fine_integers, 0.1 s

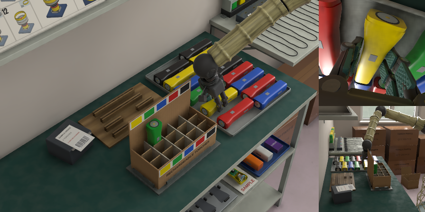R 748 -387 834, -19 -28 -94, 84 -55 -1, 44. Base. Camera 600 983 2108, 19 -70 -69, -97 -26 -1
74816,-38710,83362,25935,14060,-4581,4428,0,0,0

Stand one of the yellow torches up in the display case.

74826,-38733,83451,25941,14064,-4589,3224,-1,0,3
